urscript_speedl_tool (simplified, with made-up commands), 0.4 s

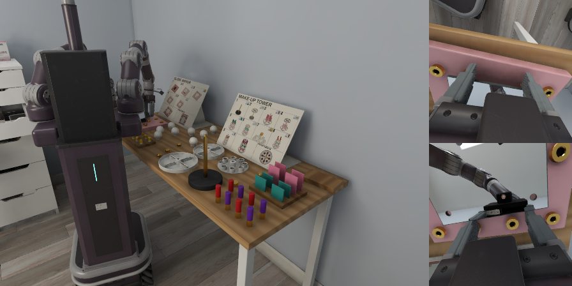R -434 537 1749, -7 100 -6, -61 0 79, 81. L -610 538 1600, 7 100 4, -62 1 79, 81. Base. Camera 600, 0 40 92, 100 -1 0

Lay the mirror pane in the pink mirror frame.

right: speedl(in_tool([0.004, -0.011, 0.019, 0.00, 0.00, 0.00]), a=5)
right: rq_move(38)
left: speedl(in_tool([0.004, 0.012, 0.014, 0.00, 0.00, 0.00]), a=5)
left: rq_move(38)
set_base([0.000, 0.000, 0.000])
